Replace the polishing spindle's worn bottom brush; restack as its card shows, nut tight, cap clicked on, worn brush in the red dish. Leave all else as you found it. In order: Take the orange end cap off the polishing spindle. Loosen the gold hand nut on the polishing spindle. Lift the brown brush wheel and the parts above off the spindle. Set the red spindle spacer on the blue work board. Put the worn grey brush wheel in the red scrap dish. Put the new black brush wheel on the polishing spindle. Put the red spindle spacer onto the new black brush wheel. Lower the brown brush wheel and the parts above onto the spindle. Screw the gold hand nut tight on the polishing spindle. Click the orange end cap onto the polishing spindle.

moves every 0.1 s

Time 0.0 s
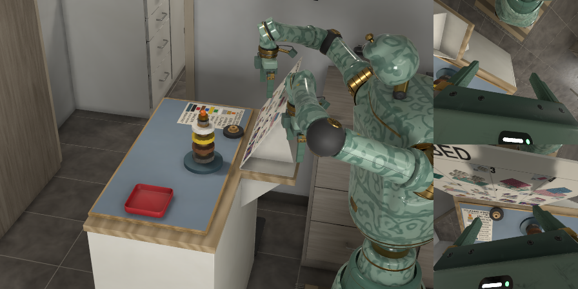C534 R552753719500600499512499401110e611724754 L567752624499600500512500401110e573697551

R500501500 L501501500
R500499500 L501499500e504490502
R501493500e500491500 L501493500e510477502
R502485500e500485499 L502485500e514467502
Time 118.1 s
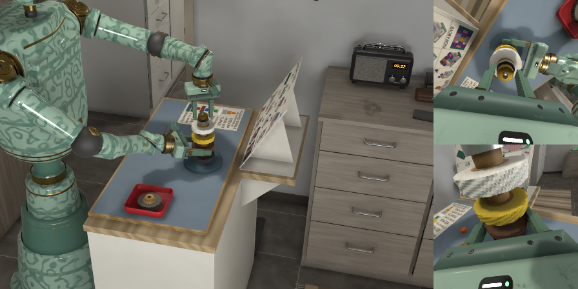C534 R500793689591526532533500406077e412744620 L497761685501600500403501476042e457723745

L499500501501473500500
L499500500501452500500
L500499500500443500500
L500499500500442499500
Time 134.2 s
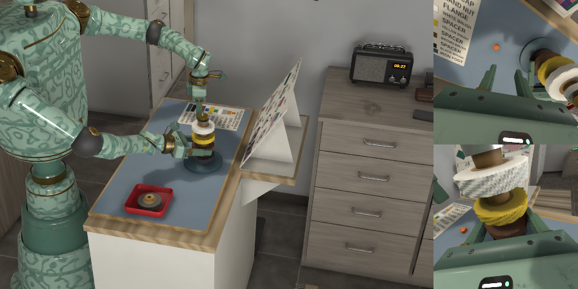C534 R500793689591526532533500406077e412744619 L494778716500600500506500400040e451725775

L508546522501480499500
L507540517501485499500
L505531511500490499497
L502518505500495499497
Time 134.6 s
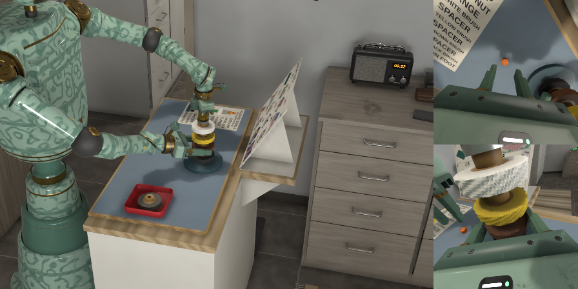C534 R500793689591526532533500406077e412744619 L498796724500600500530500405037e447732776

L500508501500498500500
hold
L499501500
L499500500
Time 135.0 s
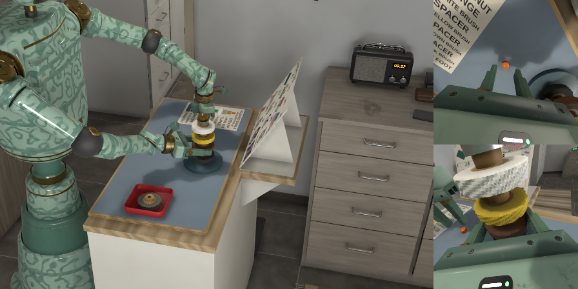C534 R500793689591526532533500406077e412744619 L498799724500600500532500405037e447733775

hold
hold
L500508500
L500516501
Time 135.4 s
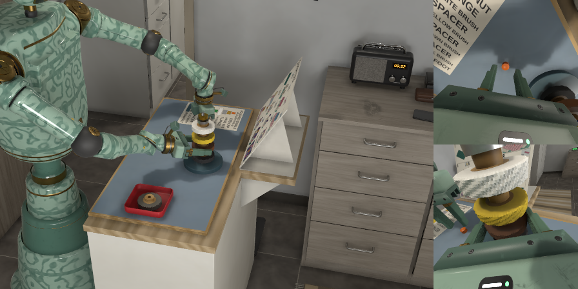C534 R500793689591526532533500406077e412744619 L498801724500600500532500405037e447734775

L500518501
L500516500
L499510500500500499500
L499503500500500499463
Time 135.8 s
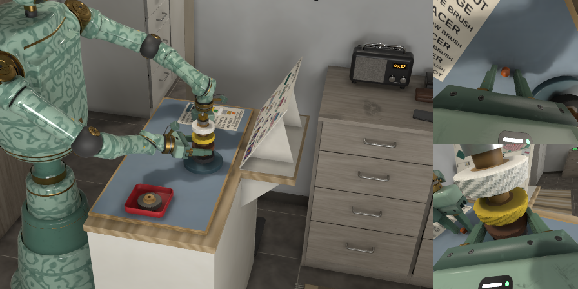C534 R500793689591526532533500406077e412744619 L498807725500600500532500405037e446737773

hold
L500500500500501500500
hold
hold
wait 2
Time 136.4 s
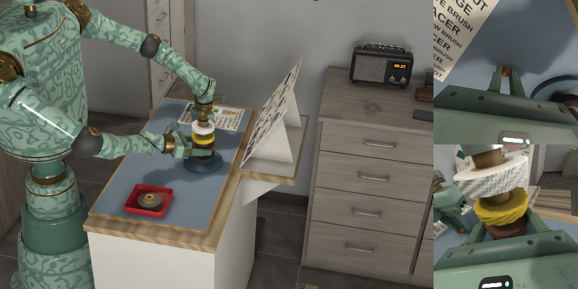C534 R500793689591526532533500406077e412744619 L498807725500600500531500405017e446737773

L500485499
L500468497500499500500
L500456492500493500500
L500450486500488500500
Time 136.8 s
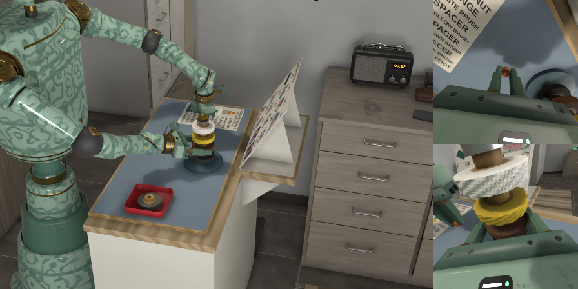C534 R500793689591526532533500406077e412744619 L498795723501600500535500406017e448732775

L500448480500485500500
L500449476500484501500
L500452473500485501500
L500454469500485500500
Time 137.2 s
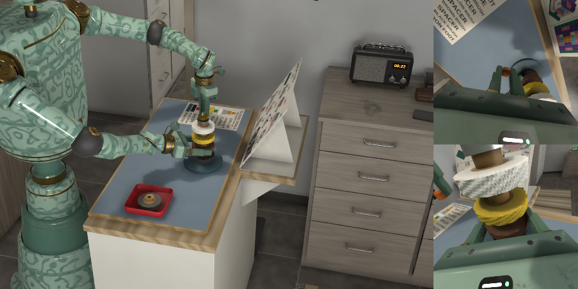C534 R500793689591526532533500406077e412744619 L498773713501600500555500417017e454722771

L500457465500484500500
L500460462500484500500
L499465458500484500500
L499470456500485500500
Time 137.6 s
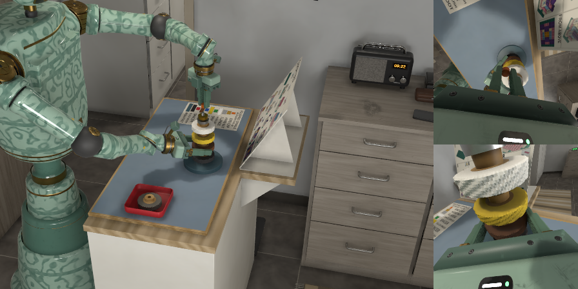C534 R500793689591526532533500406077e412744619 L498756697500600500574500432017e460710758

L499484464500489500500
L500497477500493499500
L500503489
L500503497
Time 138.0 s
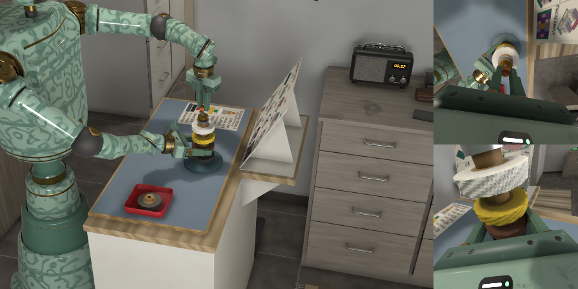C534 R500793689591526532533500406077e412744619 L498753685501600501581500442017e461707748

L499502500
hold
hold
L499500500
L499501501500499501500
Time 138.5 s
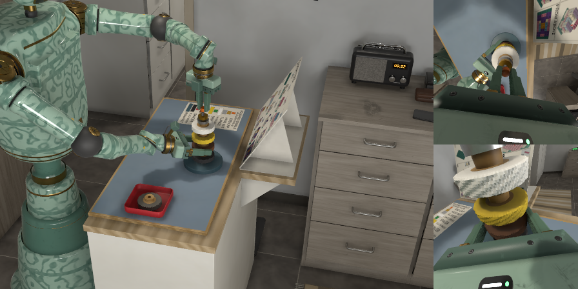C534 R500793689591526532533500406077e412744619 L497753685501600500581500442017e461708748

L498502501
L498503501
L499504500
L499505500
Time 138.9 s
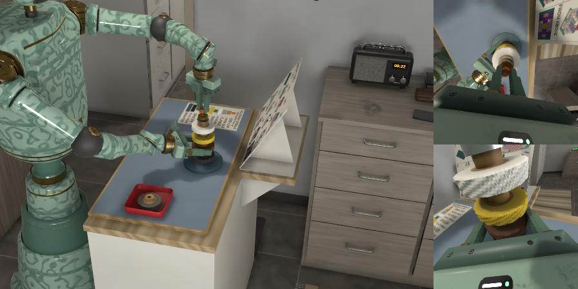C534 R500793689591526532533500406077e412744619 L497755686500600500582500442017e461709748

L499505500
L499504500
L499504500
hold
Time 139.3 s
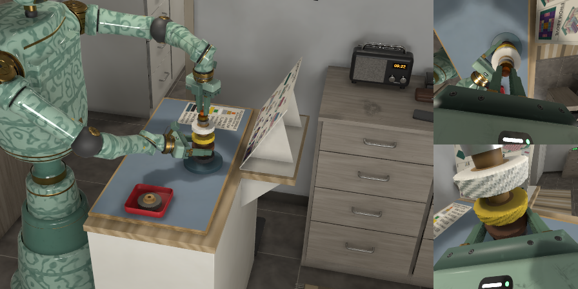C534 R500793689591526532533500406077e412744619 L497757686500600500582500442017e460710748

hold
L499505501
L499507501
L499510501
L499512501500500501500
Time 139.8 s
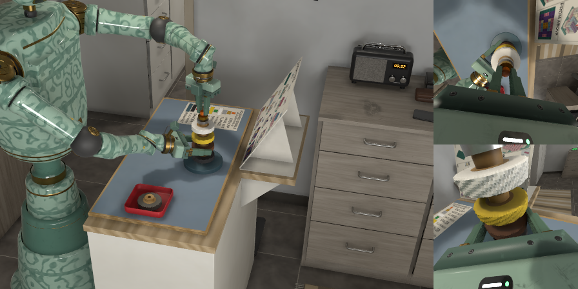C534 R500792689591526532533500406077e412744620 L497757686501600500582499442017e460710748

L499514501
hold
L499514501
hold
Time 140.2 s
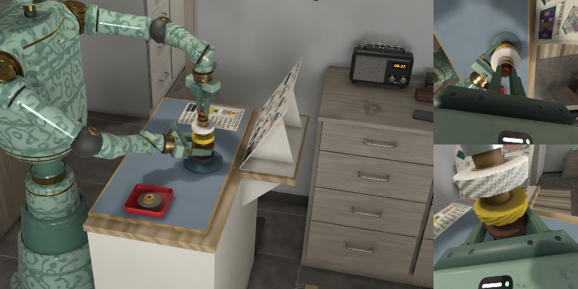C534 R500792689591526532533500406077e412744620 L497758685500600499582499442017e460710748

L499512501
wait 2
L499505501
L499500501
L499498501
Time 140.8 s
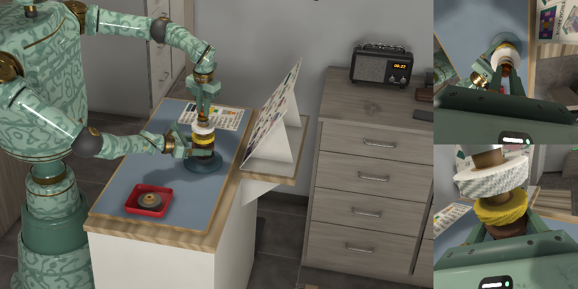C534 R500793689591526532533500406077e412745619 L497758685500600500581500442017e460710748

hold
hold
R499499500501500500523 L499499501500500500523
L499500501500501500500
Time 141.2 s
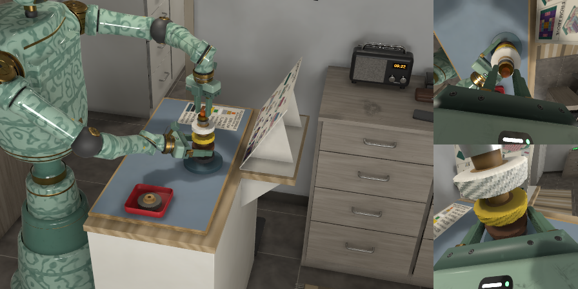C534 R500792689591525532533501406100e412745619 L497758686500600499581500442040e460710748

R499499500
hold
R498499499 L500497499
R494499498 L499492500
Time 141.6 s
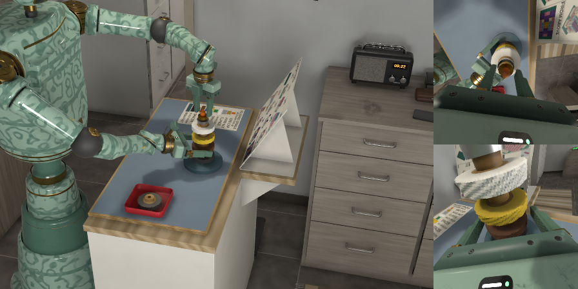C534 R500792689591525532533501406100e412745619 L497757686500600500581500441040e460710748

R486499495 L497480501
R477498492 L494468503500500500513
R467495489 L480466510
R460491487 L466471517500500500508
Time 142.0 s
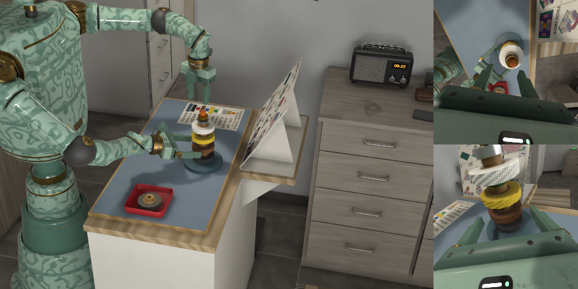C534 R488791685591526532533501406100e408746610 L491745689500600499581499441059e461703752

R460484488 L466478518
R465478489 L474484514
R474480491e492496479 L485492507
R483485494e496496486 L494497502
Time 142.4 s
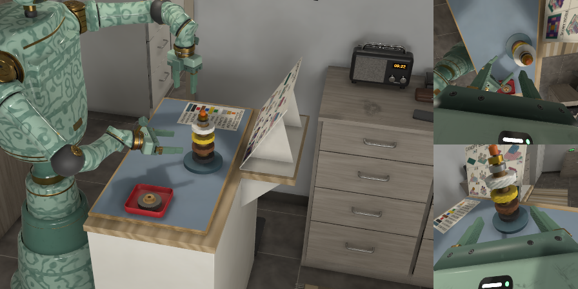C534 R474783681591526532533501406100e403746598 L482739694500600499581499441059e460698762

R491491497e498498493
R496496499e499499498
R499498500500501500500
hold
